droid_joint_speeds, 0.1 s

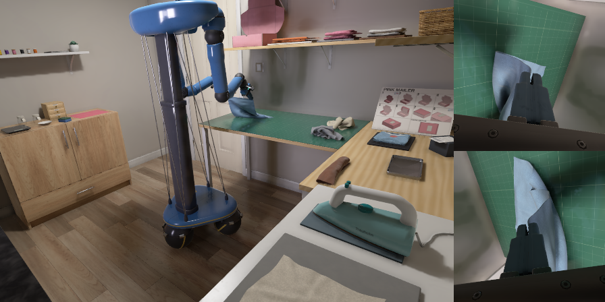R joints -16 3 108 -10 -73 -75, 570 -116 992, 63 0 -78, -78 -1 -63, 2. L joints -13 2 108 -9 -72 -76, 571 131 991, 63 0 -78, 78 1 63, 2. Torso joints 787. Base. Camera -1194 -1401 1380, 70 62 -36, 65 -76 -6

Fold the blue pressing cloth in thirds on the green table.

[-0.08, -0.18, -0.04, 0.04, -0.10, 0.09, 0.99, 0.01, -0.21, -0.01, 0.08, -0.10, 0.00, 0.98, 0.000, 0.000, 0.000, 0.00]
